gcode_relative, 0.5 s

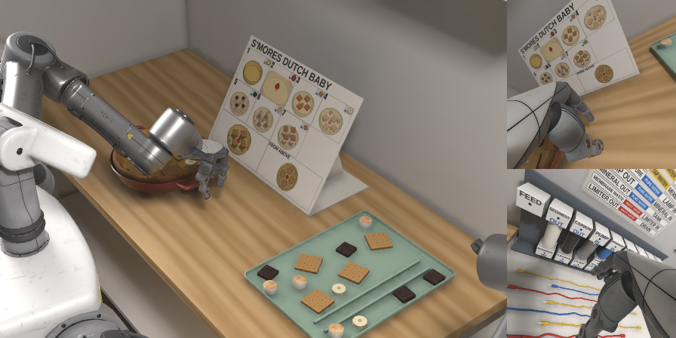R 713 -409 237, 0 0 -100, 97 -26 0, 104, tips 9 -10 133, 25 112 135, 7 113 135, -11 113 131. L 536 383 103, 0 0 -100, -87 -50 0, 21, tips 14 -25 134, 16 -77 136, 7 -47 80, -10 -43 71. Base. Camera -81 -942 1163, 39 72 -57, 87 -48 -1

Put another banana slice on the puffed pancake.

T1 G91 G1 X0.1 Y-0.3 Z-0.2
T2 G91 G1 X27.5 Y-117.2 Z-0.1 A-0.1 B-0.2 C-9.8 S21.7
